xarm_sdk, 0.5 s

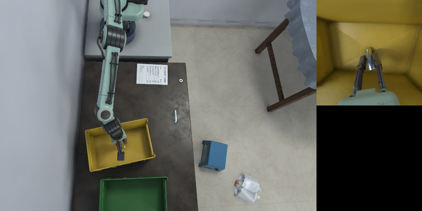R 551 27 41, 15 8 -99, 47 -88 0, 16. Camera 654 98 878, -30 10 -95, 4 100 9
arm.set_servo_cartesian([550.6, 27.1, 40.8, 180.0, -9.8, 28.0])
arm.set_gripper_position(146)

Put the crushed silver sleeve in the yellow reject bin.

arm.set_servo_cartesian([549.9, 27.3, 36.3, 179.9, -9.8, 28.1])
arm.set_gripper_position(295)
